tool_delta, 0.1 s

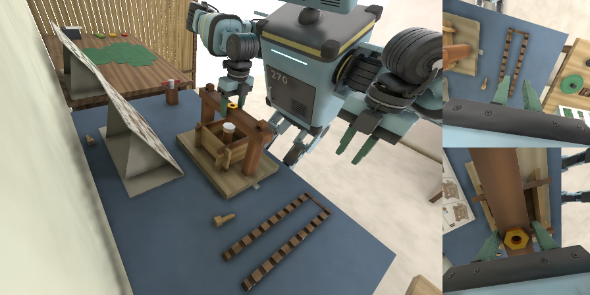R 76 356 616, 0 100 0, 80 0 60, 64. L 317 270 332, 1 100 -1, 61 -1 -79, 26. Base. Camera 567, 7 65 76, 99 -11 0

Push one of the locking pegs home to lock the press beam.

R500500493500500500500 L494496500500500500500 B500500500
